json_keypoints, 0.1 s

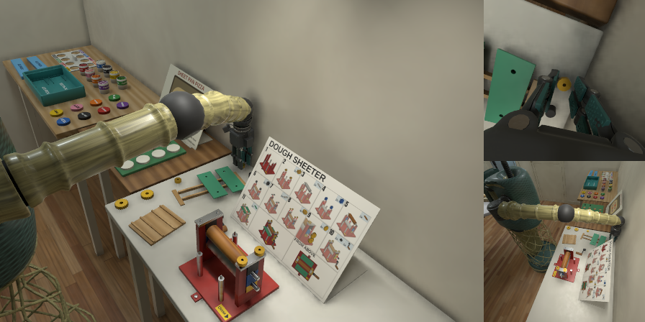R 897 232 33, 6 2 -100, 97 23 6, 31. Base. Camera 342 -882 913, 36 73 -58, 91 -42 3
{"arm": {"points": [890.0, 230.3, 152.6, 872.1, 226.5, 31.3, 921.2, 238.1, 34.2]}, "base": [0.0, 0.0, 0.000]}

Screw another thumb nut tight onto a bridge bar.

{"arm": {"points": [890.3, 231.2, 141.2, 872.7, 227.4, 19.9, 921.8, 239.0, 23.0]}, "base": [-0.1, 0.0, 0.000]}
